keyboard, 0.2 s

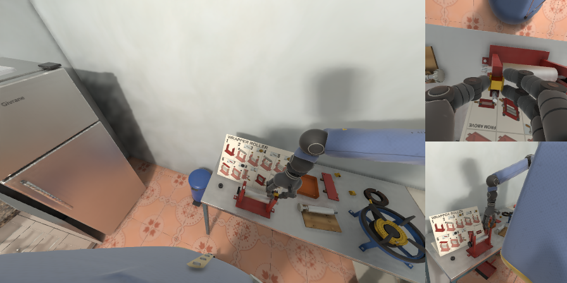R 319 691 322, -4 100 -1, -95 -4 30, 17, tips 0 -20 176, 15 20 178, -15 19 178. Camera 877, 0 70 72, 100 1 0

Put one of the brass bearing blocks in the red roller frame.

> d1 f12 x14
